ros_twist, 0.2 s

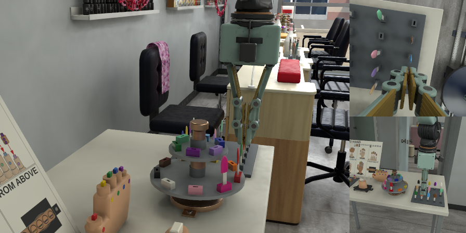R 597 -294 926, 0 0 -100, -100 -1 0, 3. Camera 515 586 1215, 26 -93 -28, -96 -27 2

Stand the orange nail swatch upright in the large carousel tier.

twist: {linear: {x: 0.001, y: 0.002, z: 0.045}, angular: {x: 0.00, y: 0.00, z: 0.02}}
gripper: {position: 0.000}
